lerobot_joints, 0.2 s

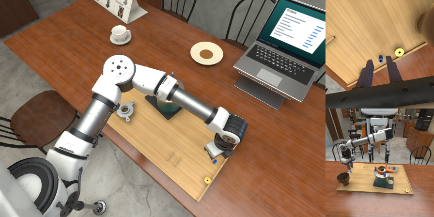R joints -19 104 101 103 78 77 -150, 675 -257 818, 0 0 -100, 93 -36 0, 29. Torso joints 556. Base. Camera 385 -250 1537, 38 34 -86, 64 -77 -2
{"j1.pos": -19.5, "j2.pos": 104.0, "j3.pos": 100.8, "j4.pos": 102.6, "j5.pos": 78.3, "j6.pos": 76.7, "j7.pos": -149.5, "grip.pos": 26, "t1.pos": 556.0, "forward.pos": 0.0, "left.pos": 0.0, "turn_left.pos": 0.0}

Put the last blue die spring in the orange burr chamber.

{"j1.pos": -16.4, "j2.pos": 103.2, "j3.pos": 103.5, "j4.pos": 102.0, "j5.pos": 79.4, "j6.pos": 74.3, "j7.pos": -154.5, "grip.pos": 26, "t1.pos": 556.1, "forward.pos": -0.1, "left.pos": 0.0, "turn_left.pos": 0.0}
